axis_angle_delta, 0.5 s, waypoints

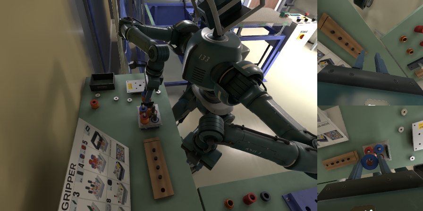R 367 32 225, 22 -5 -97, -27 -96 -1, 43. L 322 371 181, 0 0 -100, -39 92 0, 29. Base. Camera 554 527 728, -31 -61 -73, -91 41 4

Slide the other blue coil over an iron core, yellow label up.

right position: -3.6 2.2 -7.5; rotation: -0.02 0.03 -1.00 7.3; gripper: 3.3
left position: 0.0 0.0 0.0
